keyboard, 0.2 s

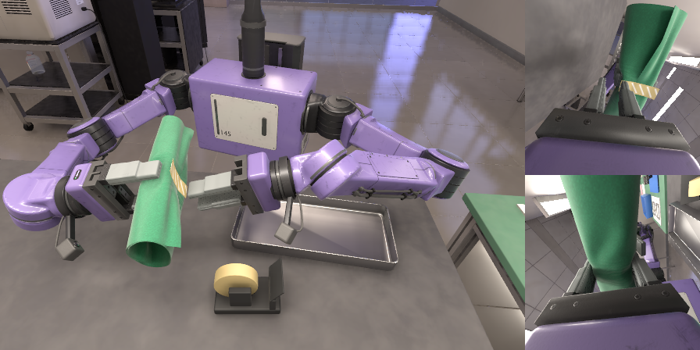R -151 310 339, 98 -17 1, 17 97 18, 61. L -96 342 349, -96 28 1, -27 -95 -17, 26. Base. Camera 566, 1 65 76, 100 -1 0

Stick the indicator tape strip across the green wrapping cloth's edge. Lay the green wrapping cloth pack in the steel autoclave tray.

R> x9 L> d19 r21 s3 q1 j3 z34
